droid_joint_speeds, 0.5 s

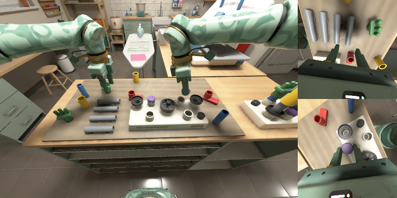R joints 125 24 -111 93 -114 123 -54, 486 -172 154, -9 -33 -94, -96 27 0, 35. L joints 117 33 -103 88 -108 106 -77, 537 173 138, 0 0 -100, 99 -11 0, 50. Torso joints 293. Base. Camera 164 -2 430, 69 -2 -72, -3 -100 0

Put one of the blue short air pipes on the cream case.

[-0.03, -0.02, 0.02, 0.03, 0.00, -0.02, 0.06, 0.77, 0.01, 0.30, -0.15, -0.36, -0.06, 0.03, -0.17, 0.55, 0.000, 0.000, 0.000, 0.000]
